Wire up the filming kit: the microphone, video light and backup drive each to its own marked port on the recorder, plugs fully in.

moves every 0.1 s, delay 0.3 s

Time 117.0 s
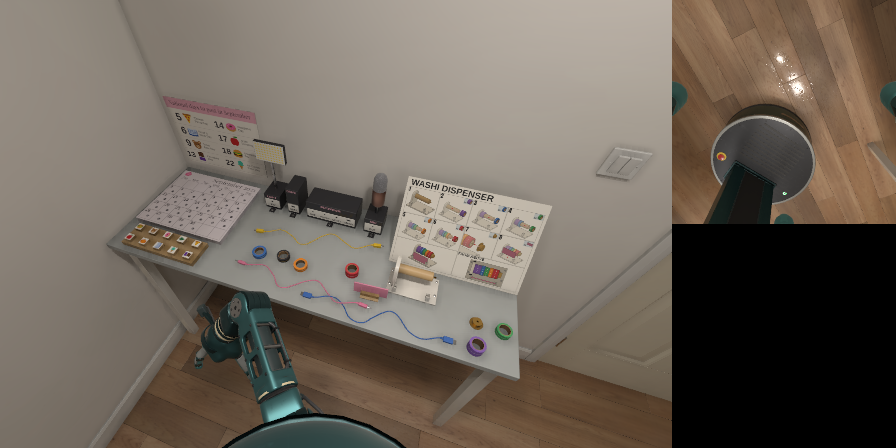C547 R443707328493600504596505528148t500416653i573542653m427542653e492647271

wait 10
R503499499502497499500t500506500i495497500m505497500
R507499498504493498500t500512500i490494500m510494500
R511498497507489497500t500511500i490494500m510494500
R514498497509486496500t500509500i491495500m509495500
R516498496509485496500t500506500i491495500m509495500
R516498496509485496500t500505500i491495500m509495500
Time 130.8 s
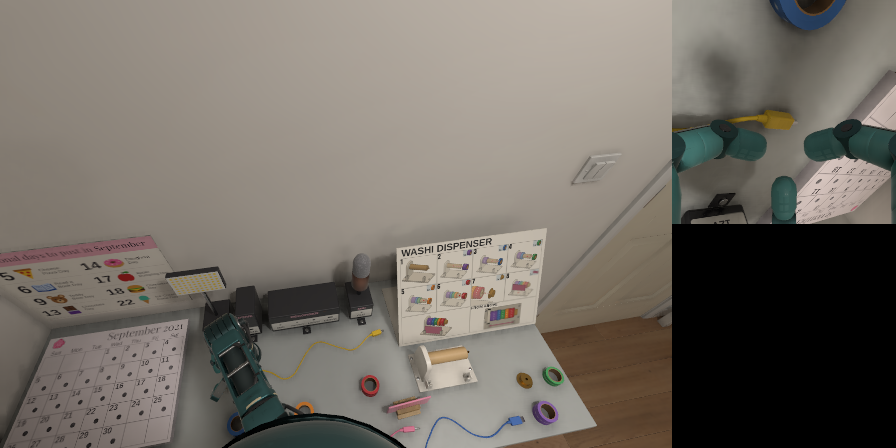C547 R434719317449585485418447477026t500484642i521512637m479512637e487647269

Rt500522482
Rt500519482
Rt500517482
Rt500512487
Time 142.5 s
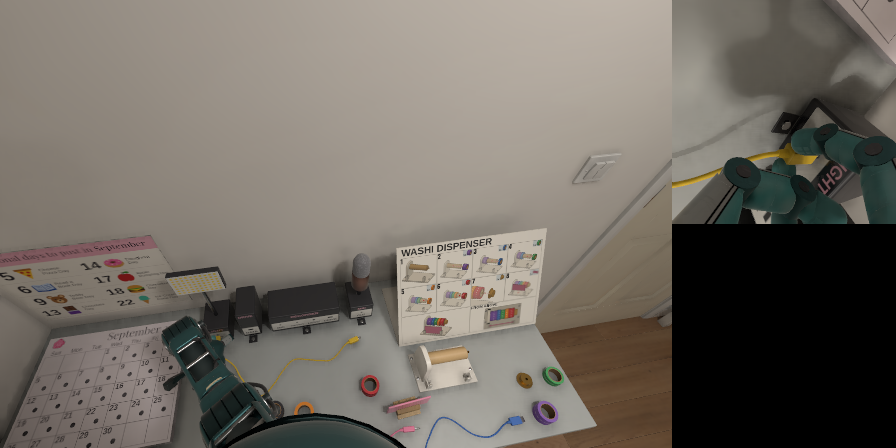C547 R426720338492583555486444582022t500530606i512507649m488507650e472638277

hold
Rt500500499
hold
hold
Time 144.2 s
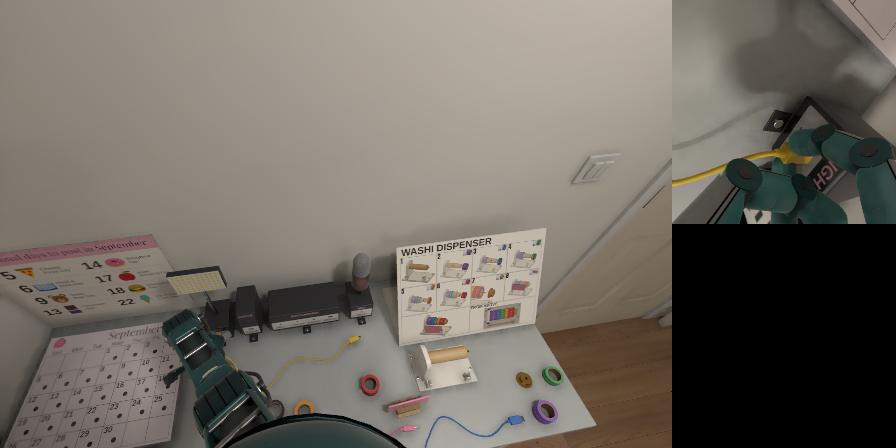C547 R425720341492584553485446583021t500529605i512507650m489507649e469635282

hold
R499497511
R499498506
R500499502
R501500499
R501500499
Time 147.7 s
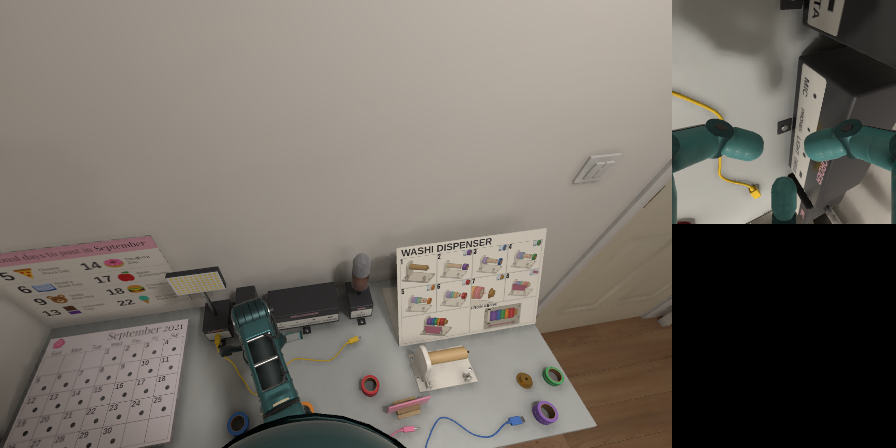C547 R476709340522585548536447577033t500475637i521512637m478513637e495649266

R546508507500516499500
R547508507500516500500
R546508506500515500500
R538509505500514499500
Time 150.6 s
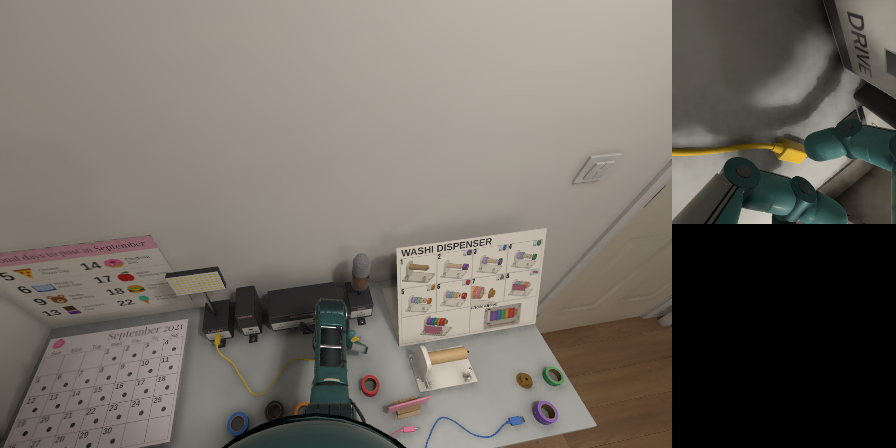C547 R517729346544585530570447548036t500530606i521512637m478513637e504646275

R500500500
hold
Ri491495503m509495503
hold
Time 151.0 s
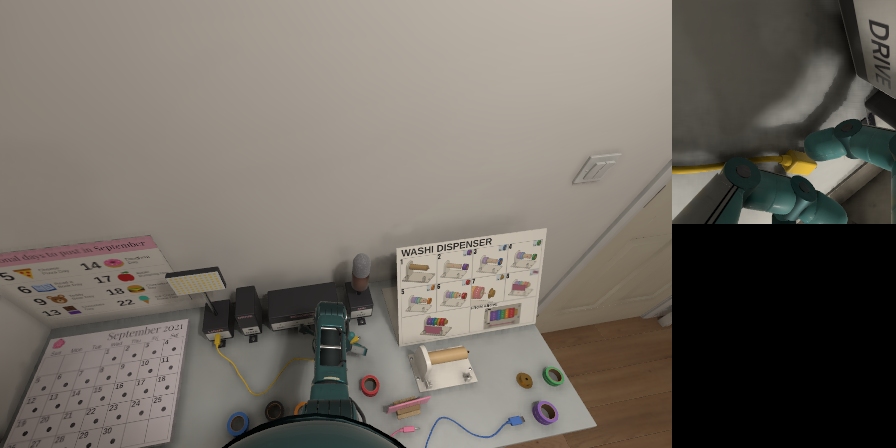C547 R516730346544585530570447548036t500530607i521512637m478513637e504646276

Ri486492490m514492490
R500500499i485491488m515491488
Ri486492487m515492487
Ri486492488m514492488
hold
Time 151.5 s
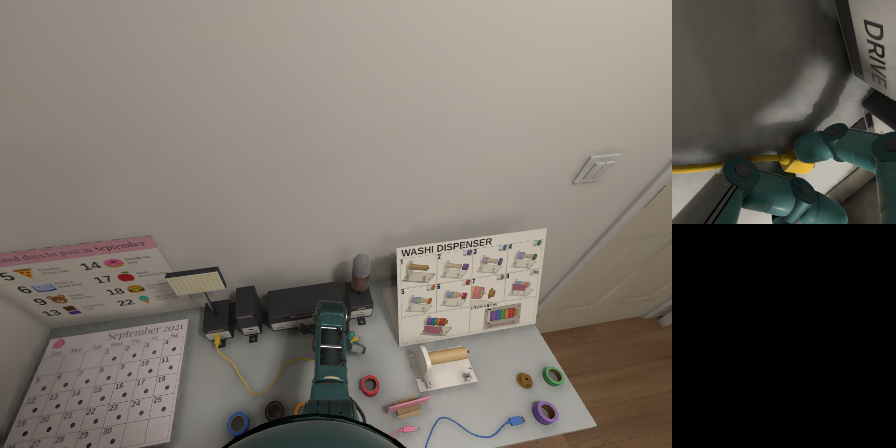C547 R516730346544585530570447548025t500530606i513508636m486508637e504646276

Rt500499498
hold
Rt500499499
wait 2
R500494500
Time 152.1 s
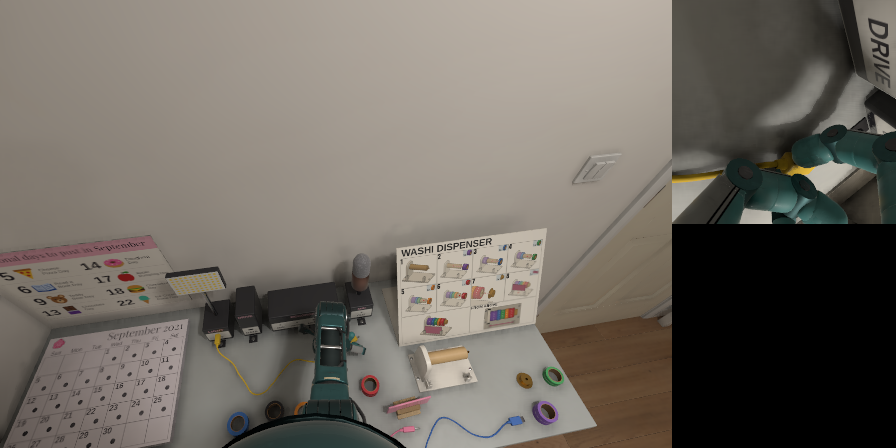C547 R516730346544585530570447548024t500529605i513508636m486508636e504646276

R499485500500499500500
R497472499500496500500
R495464498500492500500
R492470496500487500500
R490480495500484499500
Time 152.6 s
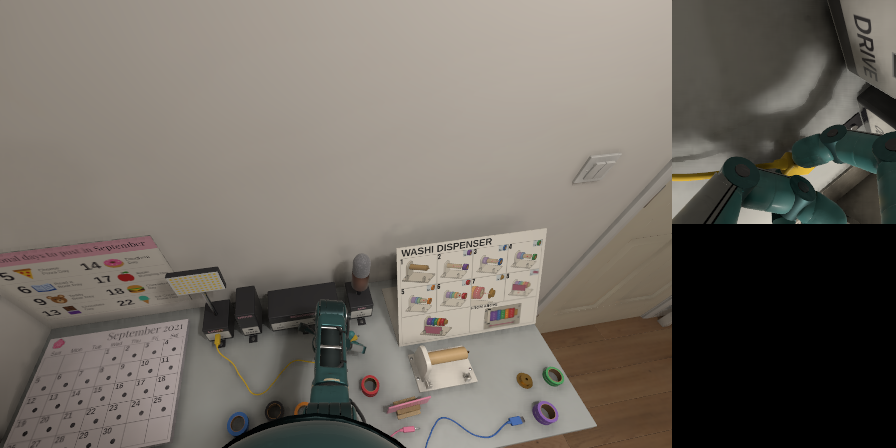C547 R516723345543585531569447550024t500529605i513508636m486508636e504647272

R490485495500482499500
R490486496500482500500
R489486496500483500500
R489487496499483500500
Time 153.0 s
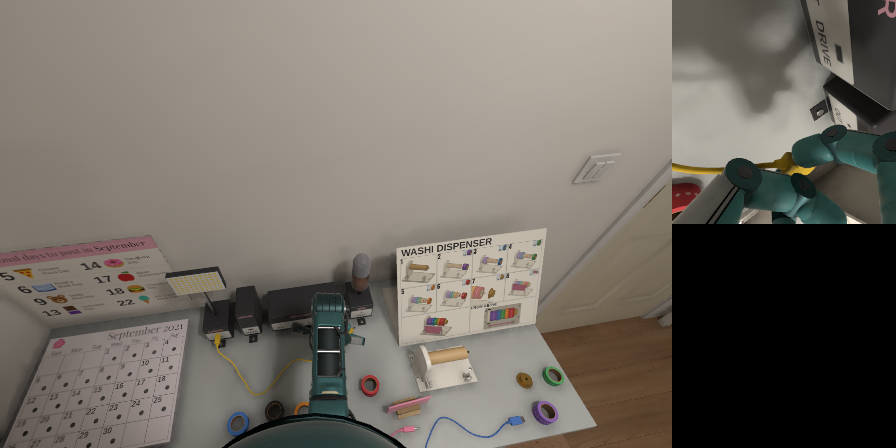C547 R512714344536585539558447562024t500529605i513508636m486508636e504650266

R489488496499482500500
R489491495500483500500
R489496495500483500500
R489500496500482500500
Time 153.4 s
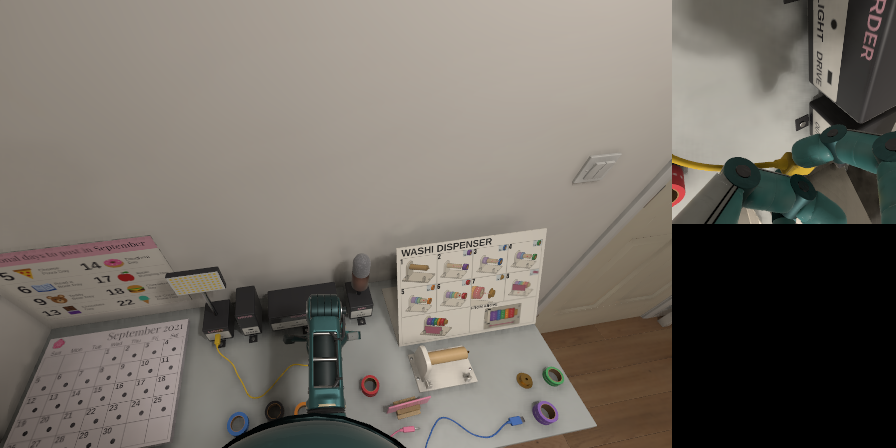C547 R507708342524585547539447575024t500529605i513508636m486508636e504650262

R489502495500483500500
R489502495500483500500
R488502497500483500500
R488503498500483500500
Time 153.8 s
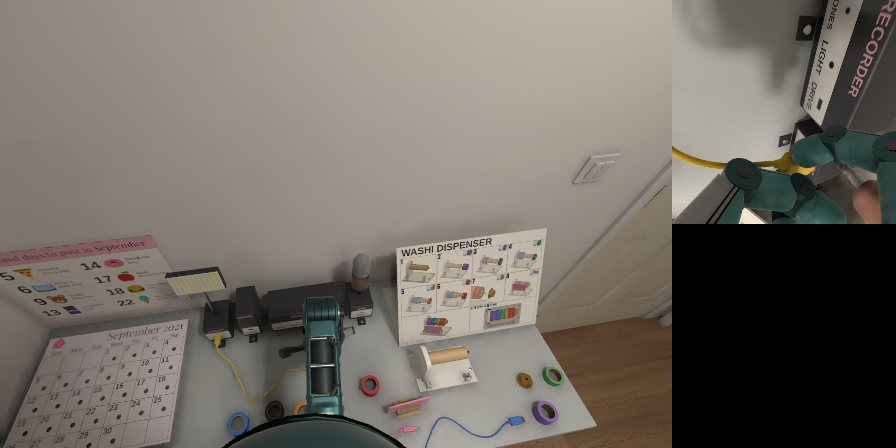C547 R502706340511585552518447583024t500529605i513508636m486508636e504651259

R490502503500485500500
R493501509500488500500
R495500512500491500500
R496500512500494500500
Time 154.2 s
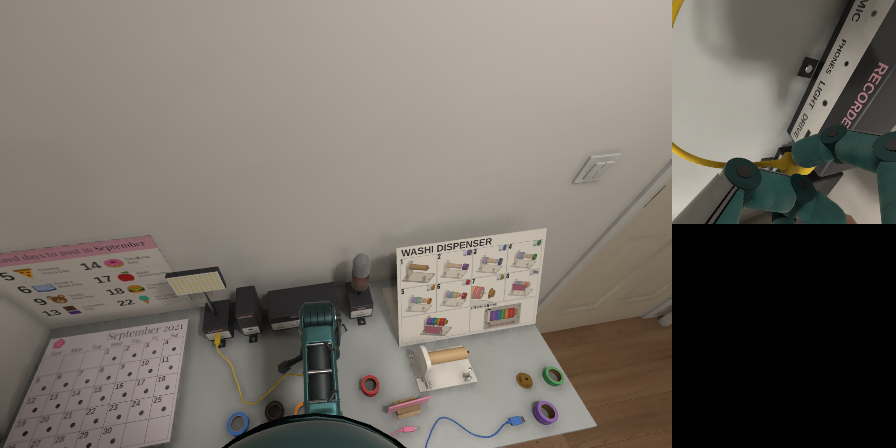C547 R496707339497585553496447585024t500529605i513508636m486508636e503651258

R498500508
hold
hold
hold
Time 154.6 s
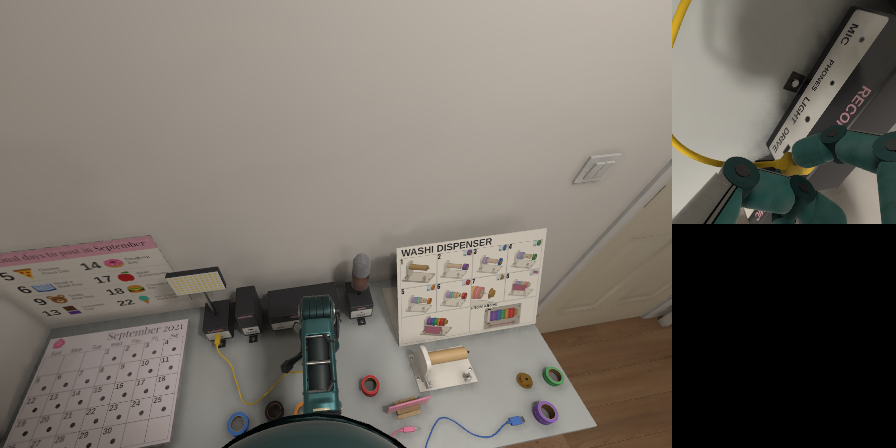C547 R494707344491585552486447584024t500529605i513508636m486508636e503650263

R499507500501499499500
R499514501
R498518502501499499500
R498519502502498499500
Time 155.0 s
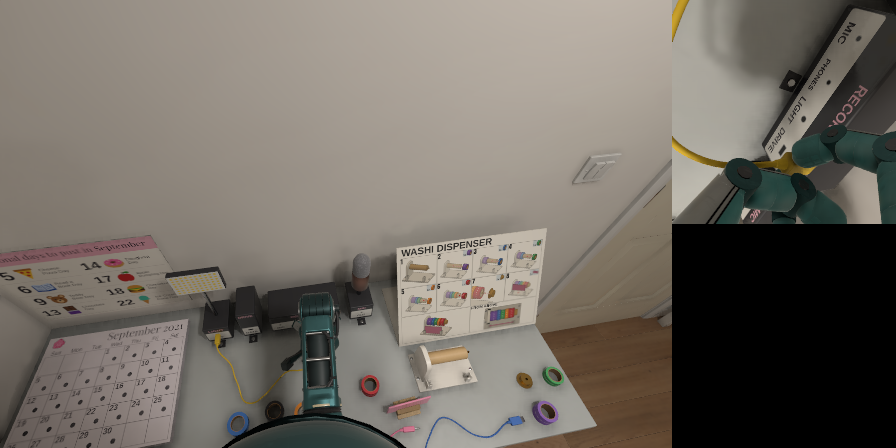C547 R494708344491584553485446583024t500529605i513508636m486508636e503650263

R498520502
R498520503501498500500
R498515506501499500500
R498510508501499499500
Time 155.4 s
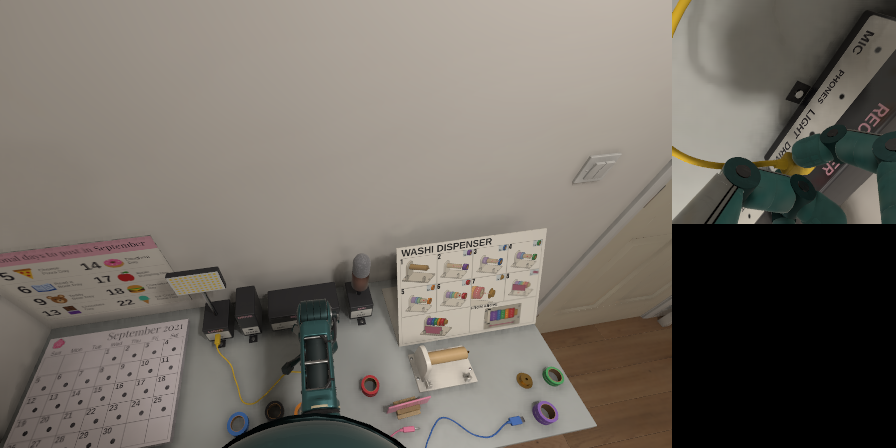C547 R493717345491584554482445582024t500529605i513508636m486508636e503650263

R498505508
R499502506500500500500
R499500506
R499500506
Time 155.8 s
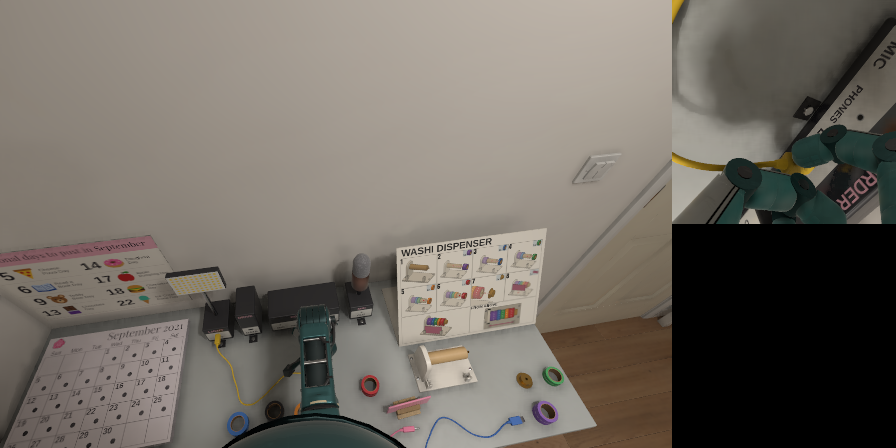C547 R492722348490583555481444581024t500529605i513508636m486508636e502649267

R499500505
R499500505
R499499505
R499499506
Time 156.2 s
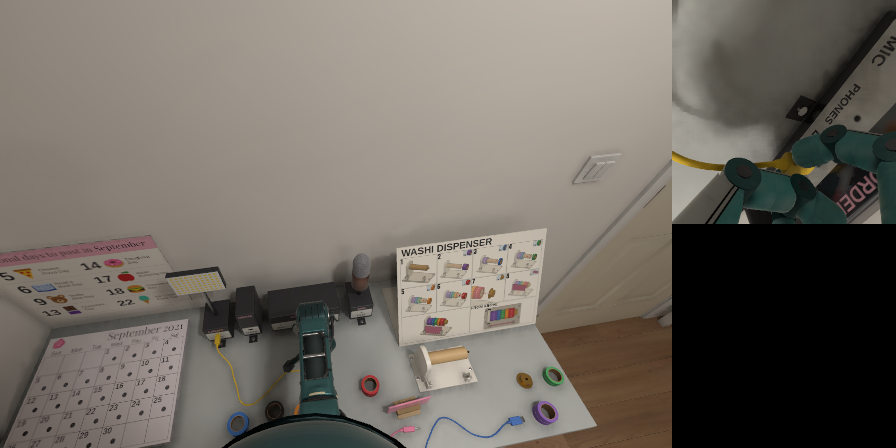C547 R492722351490583555481444581024t500529605i513508636m486508636e502648270

R499499507
R499499507
R499498507
hold
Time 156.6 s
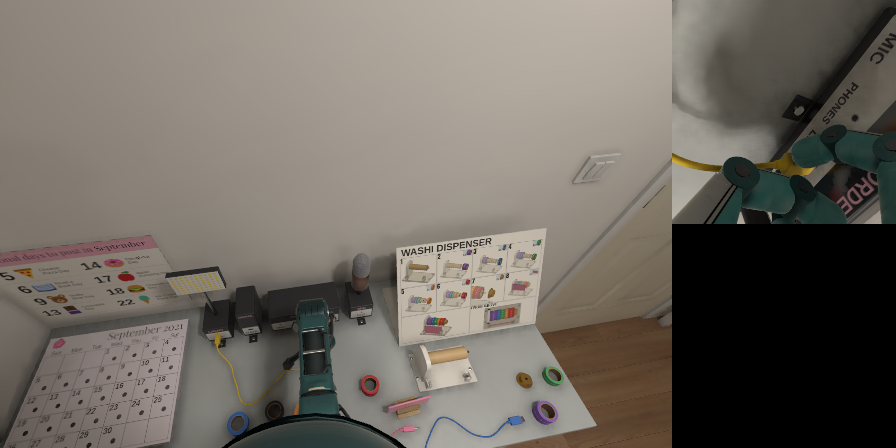C547 R492722352490583555481445581024t500529605i513508635m485508636e501648272

hold
hold
R499499505t500499501
R499499504
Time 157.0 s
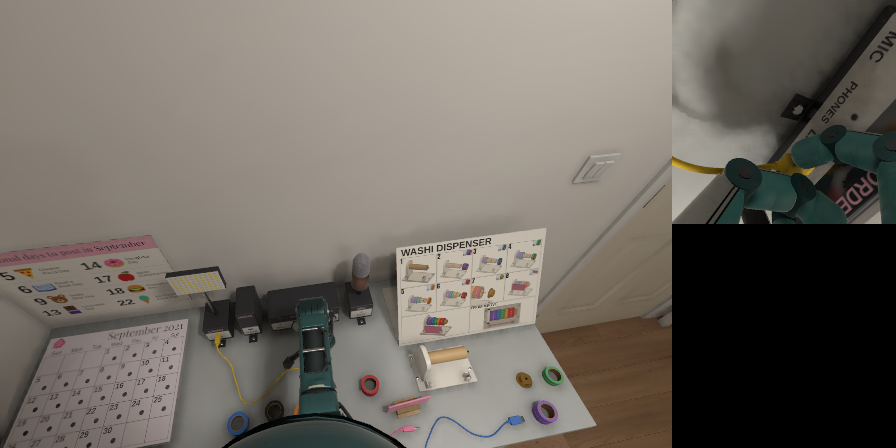C547 R492722352490583555481445581024t500529605i513508635m485509636e501648272

Rt500499500
Rt500500499
hold
Rt500501499i491495494m509495494
Rt500499500i501500500m499500500
Rt500499501
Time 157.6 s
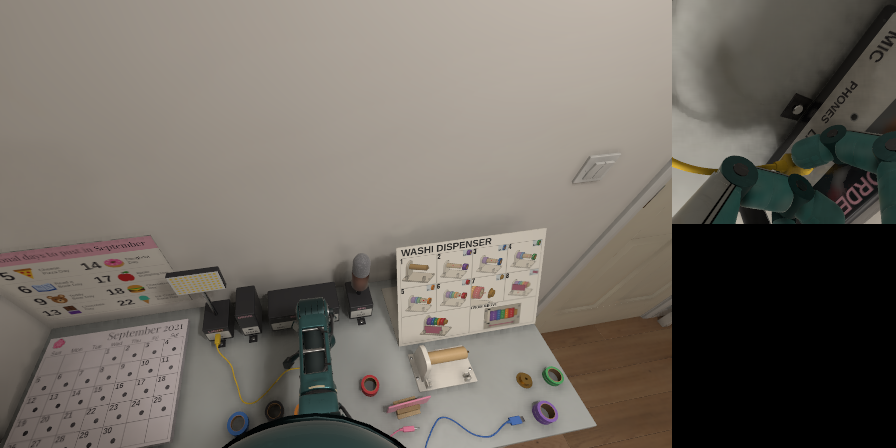C547 R492722352490583555481444581023t500528605i513508635m485509636e501648272

Ri502501501m498501501
Rt500500499
Rt500500499i502501501m498501501
Ri502501501m498501501
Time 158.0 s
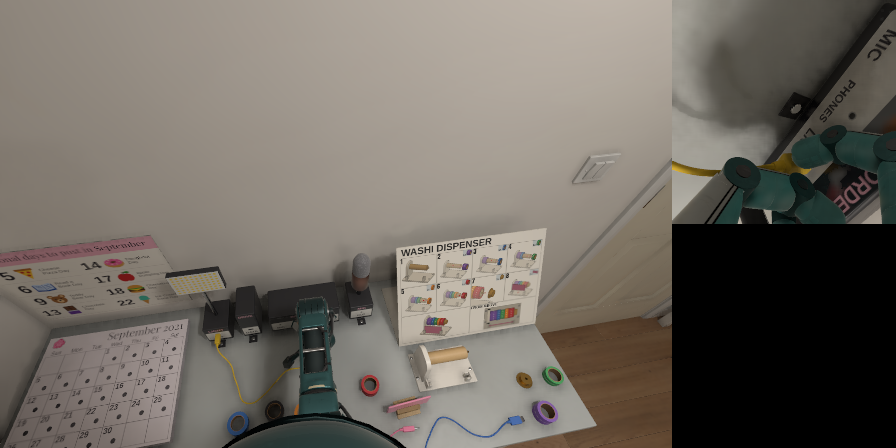C547 R491722353490583555481444581024t500527605i514508635m485509636e501648272

Rt500500499i502501501
Ri501500501m501500501
Rt500501498i499500500
Ri499499500
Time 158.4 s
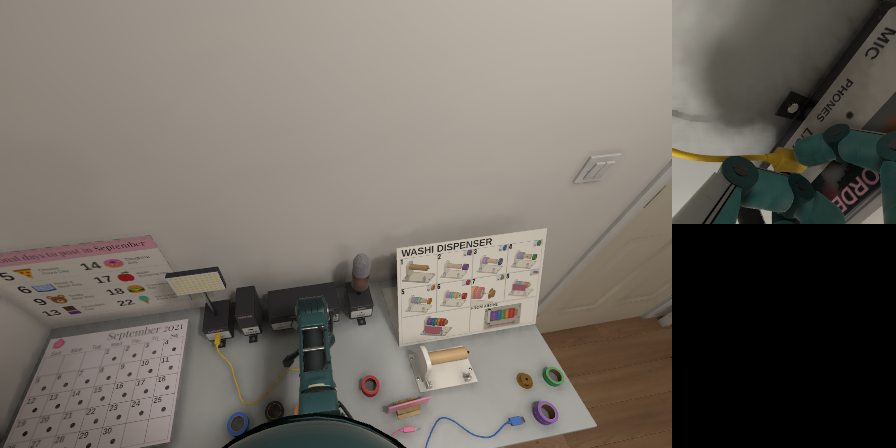C547 R491722353490583555481444581027t500527604i516509636m483510637e501648272

Rt500499500
Rm501499500
Rt500499501
R500499499t500502501i503502506m497502506
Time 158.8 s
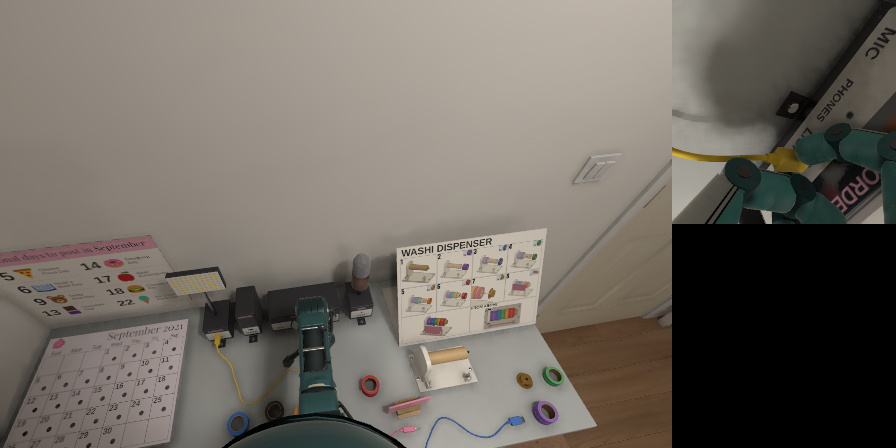C547 R491722353490583555481444581026t500527603i515509637m484509638e501648272

R501497493t500502501
R502495488t500502502i504502506m496502506
R502496490t500501503i505503506m495503506
Ri505503506m495503506
Ri505503505m494503505
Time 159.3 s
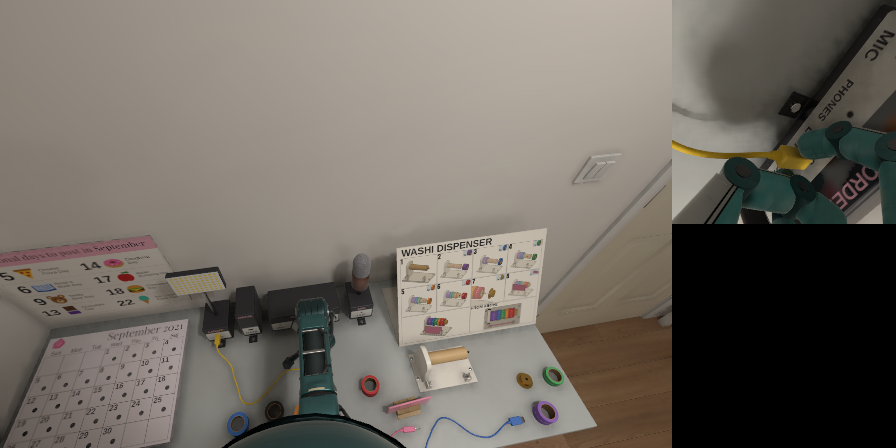C547 R492721350490583555481444581032t500529604i518511643m481511644e502649268

Ri506503505m494503505
Ri505503504
Ri504502503
Ri490494502m510494502
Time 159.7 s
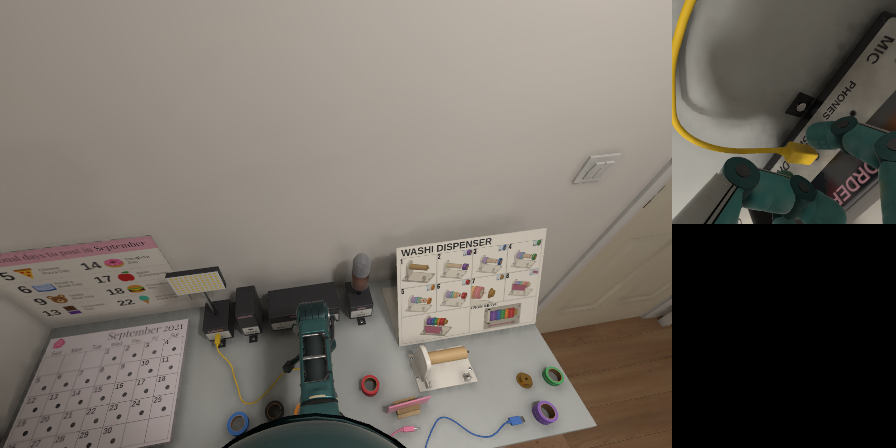C547 R492720349490583555481444581042t500530607i525514649m474515651e502649267

Ri484491497m517490496
Ri483490495m518489494
Ri482490492m519489491
Ri484491492m516491492
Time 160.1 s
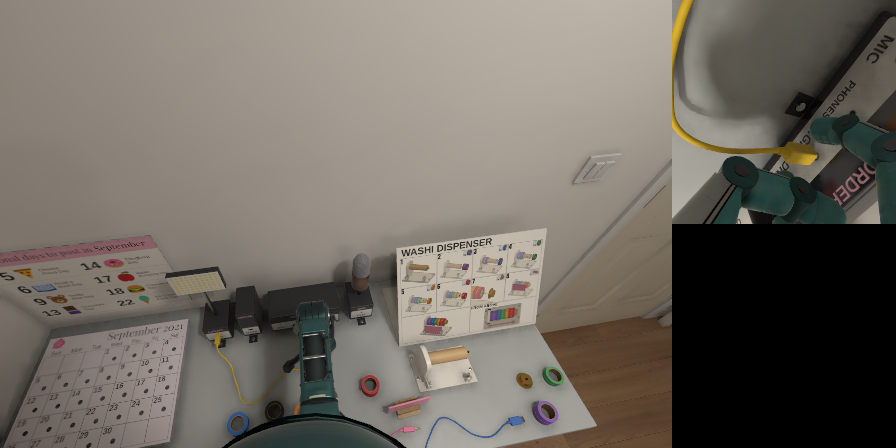C547 R492720349490583555481444581035t500529607i520512652m479512653e502649268

Ri483490491m517490491
Ri483490490m518490489
Ri483490489
Rt500500499
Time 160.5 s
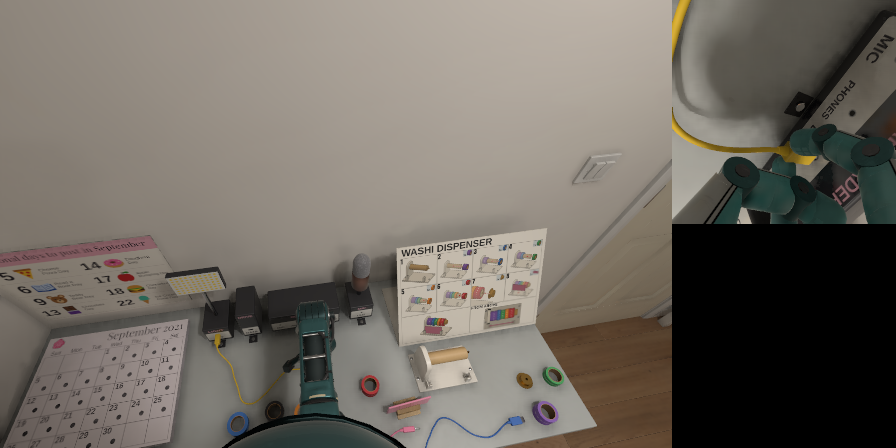C547 R492720349490583555481444581021t500529607i512507650m488507650e502649267

hold
Rt500500499
hold
hold
R500498501
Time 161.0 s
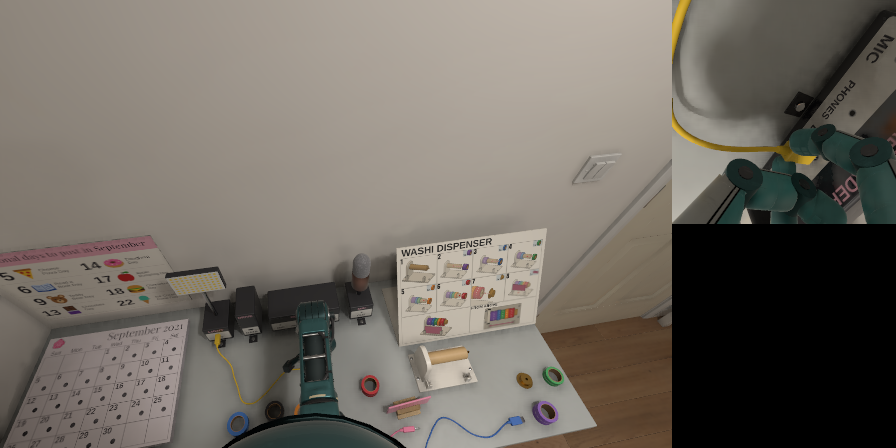C547 R492720349490583555481444581021t500530606i512507650m488507650e502649267

R500497503
R499497506
R499498508
R498498511
R498498513
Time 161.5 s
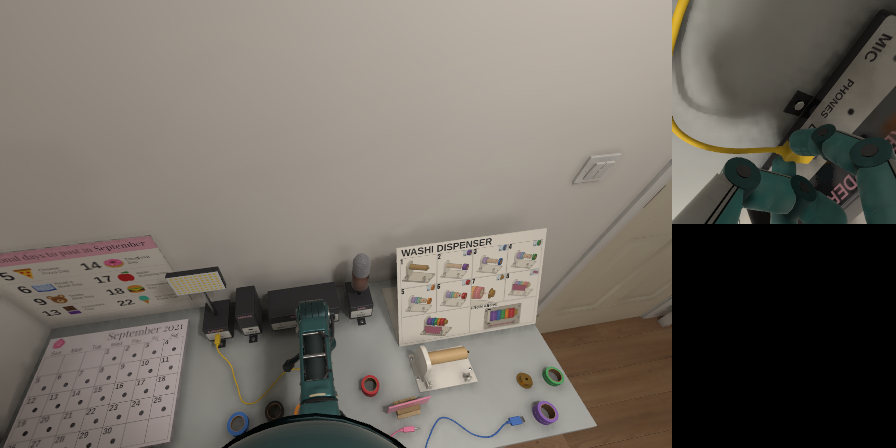C547 R492720350490583555481445581021t500529606i512507650m488507650e502649269

R498497515
R497497517
R497496517
R498496515
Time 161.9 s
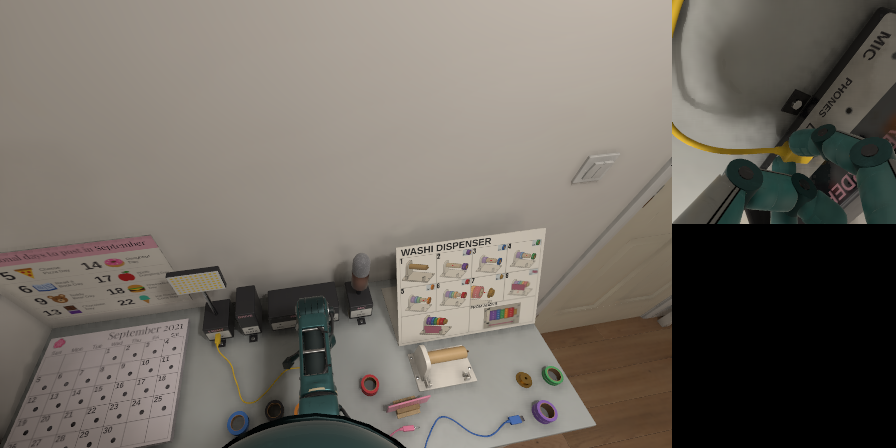C547 R492720352490584554481445582021t500529606i512507649m489507649e501648272

R498496515t500500501
hold
hold
R498497511
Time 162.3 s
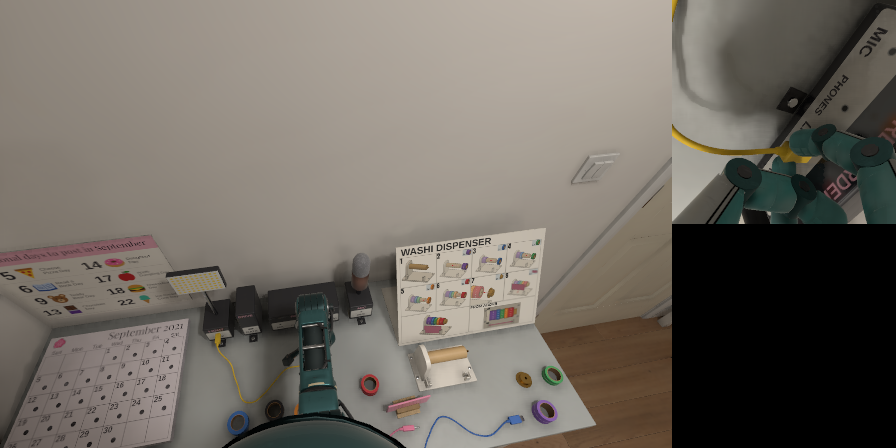C547 R492720353491584553481446582021t500530606i512507649m489506649e501648273

R499498506
R500499502
R501500499
R501500498
hold
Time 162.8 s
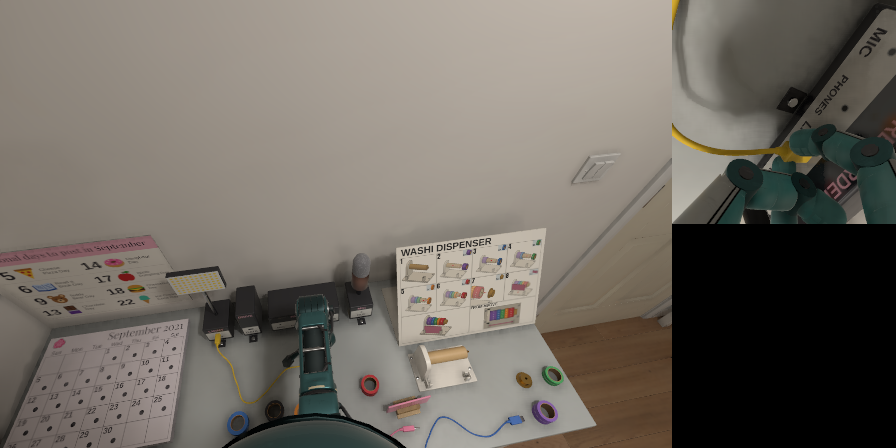C547 R492719351490583555481445581021t500530607i512507649m489507649e502648270

hold
Ri510506499m490506499
Ri510506498m490506498
hold
Ri508504501m492505501
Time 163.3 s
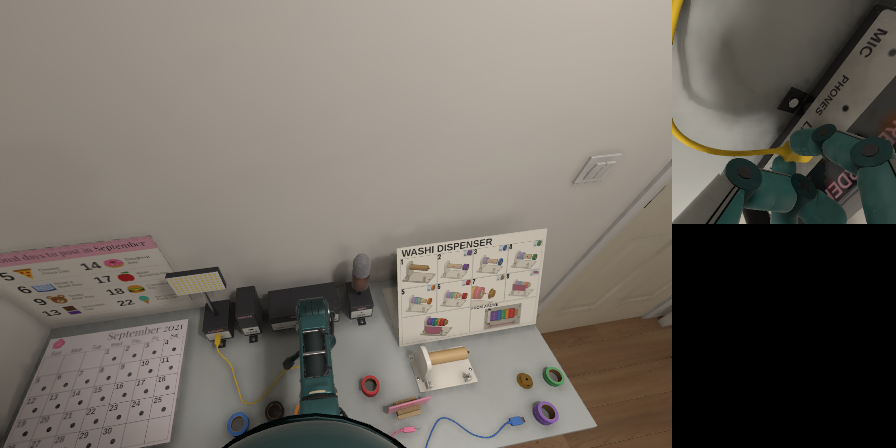C547 R492719351490583555481444581022t500530607i513508649m488507649e502649269

Ri501500503m499501503
Rt500500499i498499504m502499504
Ri496498503
Rm503498502
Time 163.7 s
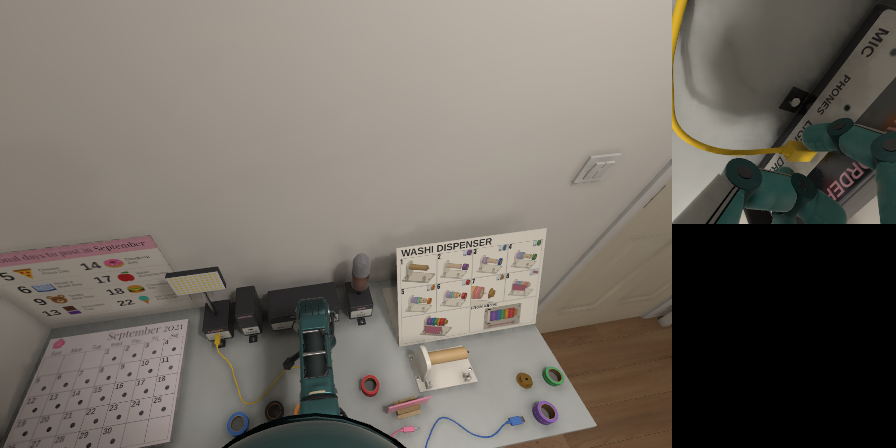C547 R492719351490583555481444581037t500529607i523513648m478513648e502649269

Ri498499501
hold
Rt500500501
hold
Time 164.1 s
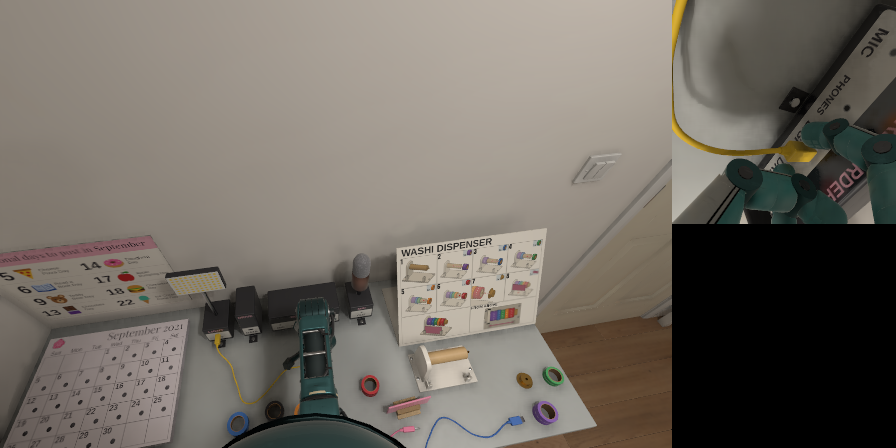C547 R492719351490583555481444581033t500530606i519511653m481511652e502649269

R500498499t500489511i500500491m499500491
R500491494t500463526i503502487m496502487
R499484486500498500500t500453528i503502486m497502486
R494481477500493500500t500464518i502501492m498501492
R488482471500488500500t500477508
R484488470499485500500i500500499m500500499
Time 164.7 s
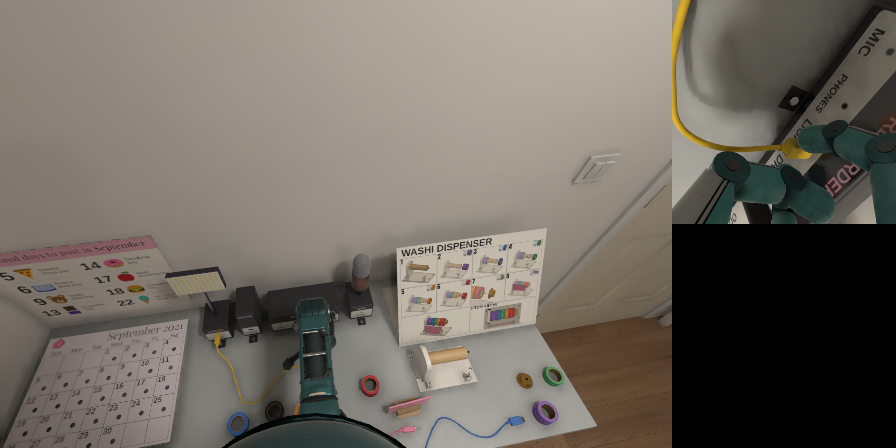C547 R492717349490583555481444581018t500508625i519511642m481511642e502650265

R481494471499483500500
R480497473499482500500t500499499
R480497474499482500500
R480497474498482500500t500500499
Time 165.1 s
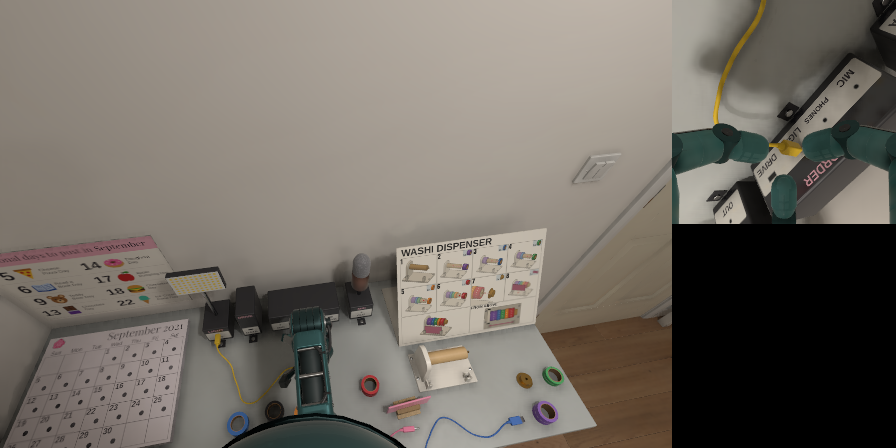C547 R486710337480583552466445576030t500477638i520512637m480512637e503652254

R480497474498483501500
R480497473499483501500
R480498473499482500500
R479499474499482500500
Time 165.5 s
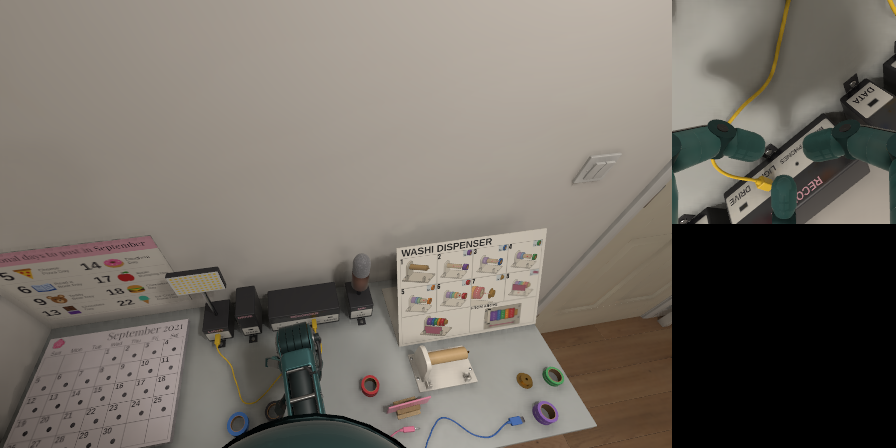C547 R476709323466584541445446564030t500476637i520512637m480512637e504652247

R479501473499483500500
R479503472500483501500
R478506471500482501500
R477507471500482500500
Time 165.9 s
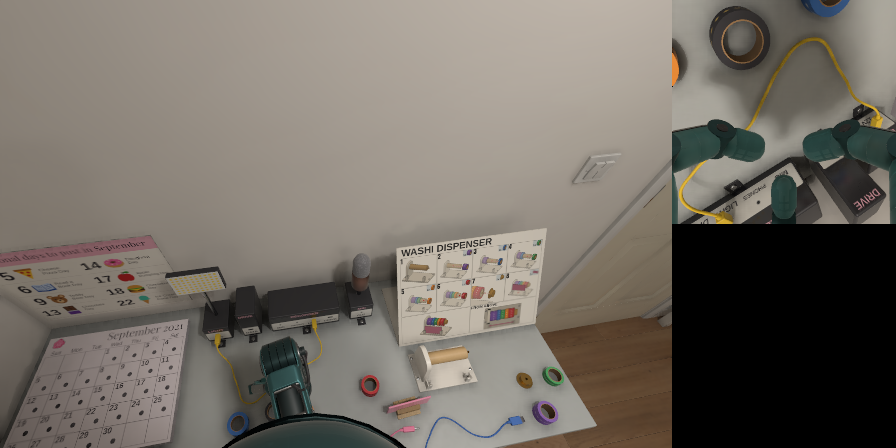C547 R468708312458585531431447550030t500476637i520512637m480512637e506652241

R477507470500483500500
R477507470499483501500
R478507471499482501500
R478507472500482500500
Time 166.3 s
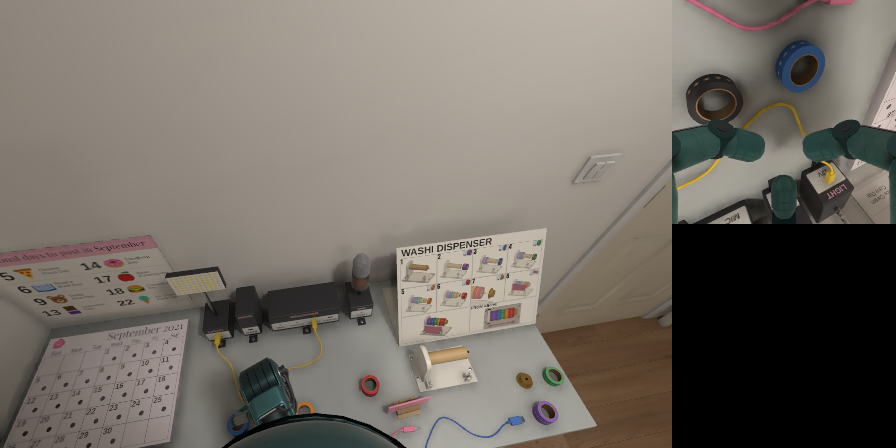C547 R456711297450585518419447527030t500476637i520512637m480512637e509652238

R478508472500483500500
R483509479500485501500
R489510486499487500500
R493509492499491500500
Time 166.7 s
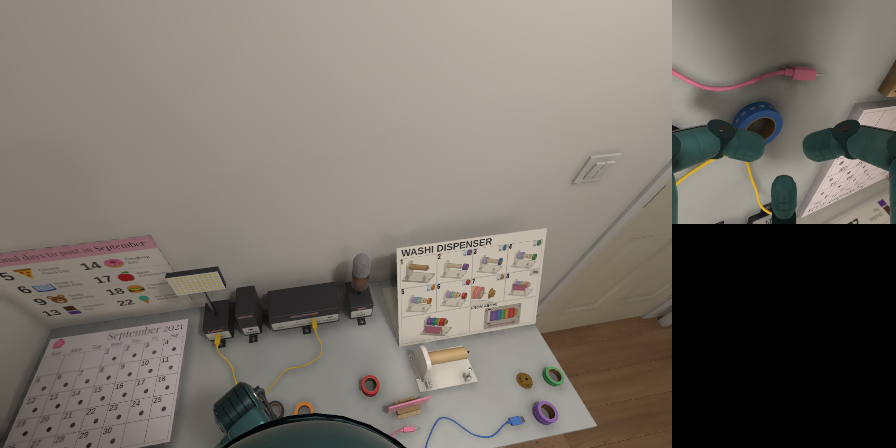C547 R448714286448585506415447508030t500476637i520512637m480512637e511652238

R497508496500493500500
R499505499
hold
hold
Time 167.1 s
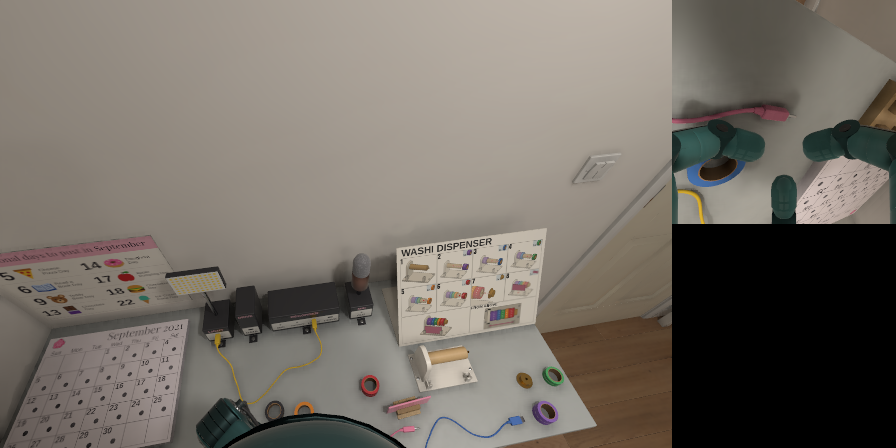C547 R443718279447585496415447493030t500476637i520512637m480512637e510652240

Rt500504506
Rt500509510
Rt500516502
Rt500525488
Rt500526485
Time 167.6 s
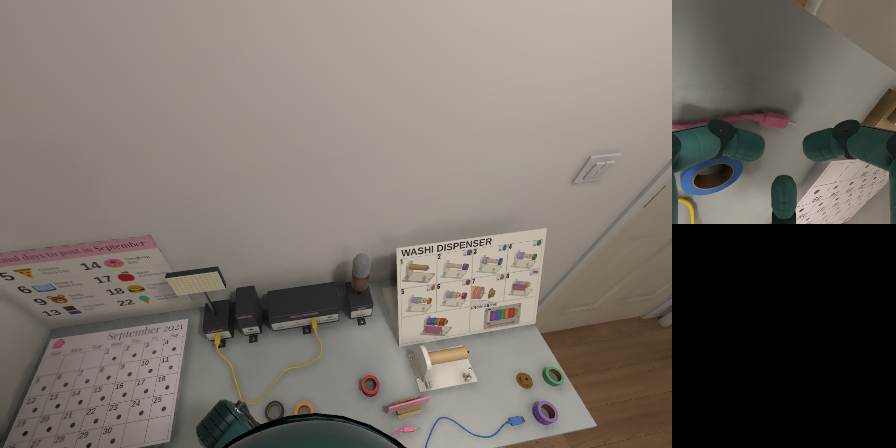C547 R443719279447585495416447491029t500478640i520512637m480512637e510652240

Rt500523483
Rt500520481
Rt500519479
Rt500514483
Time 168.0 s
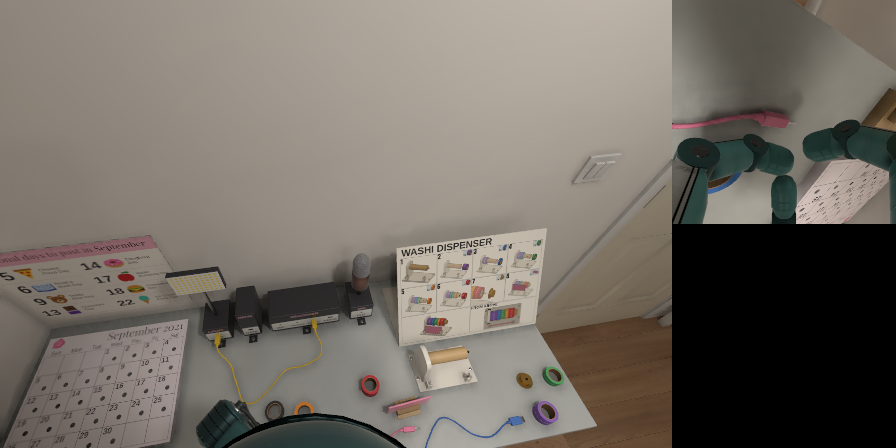C547 R443719279447585495416447491019t500506632i520512637m480512637e510652240

hold
hold
R501507499500499501500
R502515499499498501500
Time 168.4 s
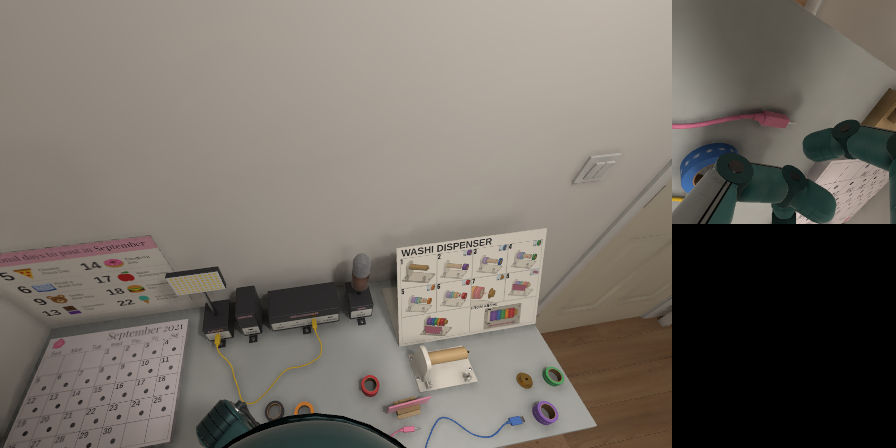C547 R443719279447585495416447491033t500528609i520512637m480512637e510652240

R502521499499498500500
R501523499
R501518499
R501510500
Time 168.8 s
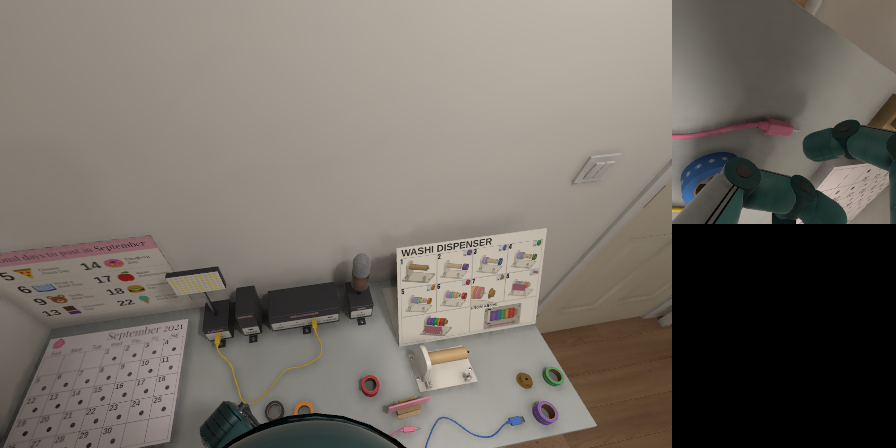C547 R444723279447584493416446490034t500530606i520512637m480512637e509652240

R500504500
hold
hold
hold
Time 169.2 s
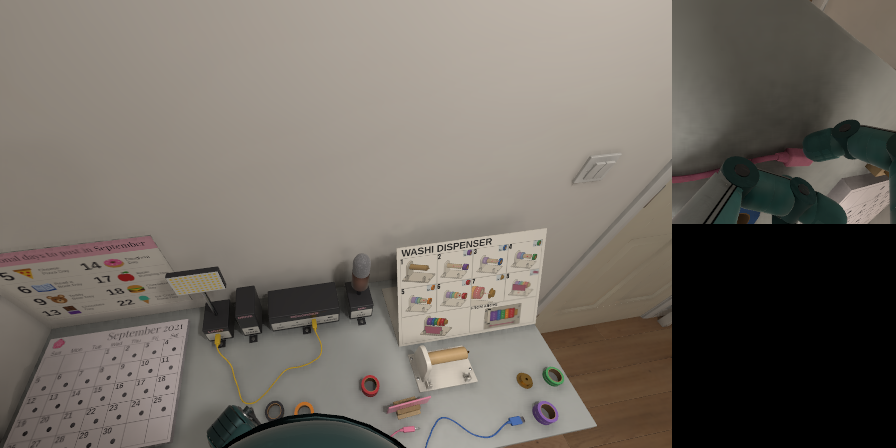C547 R444730279447584493416447490034t500530606i520512637m480512637e508652241

Ri491495502m509495502
Ri489493498m511494498
Ri485492489m515492489
Ri485492488m515492488
Ri486492487m514492487
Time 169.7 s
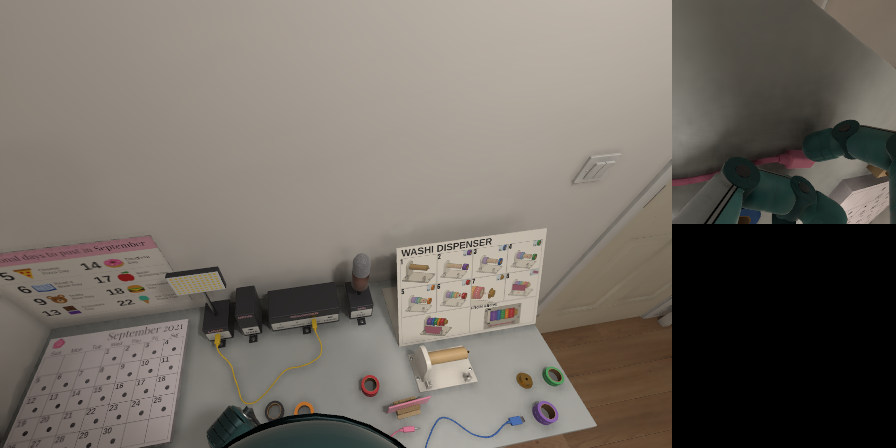C547 R444730279447585493416447490029t500530606i517510638m483510638e508652241

Ri486492487m514492487
hold
hold
hold
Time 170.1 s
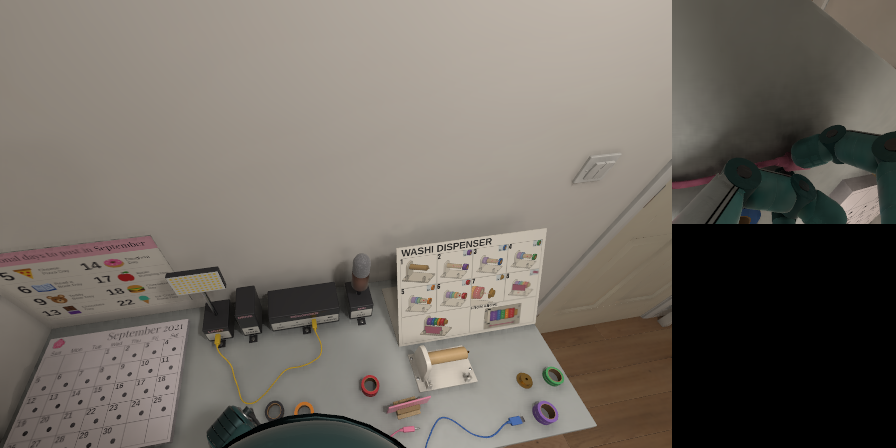C547 R444730279447585493416447490023t500530606i513507635m487507635e508652241

Rm514492488
R500496500
R500490500
R501478501
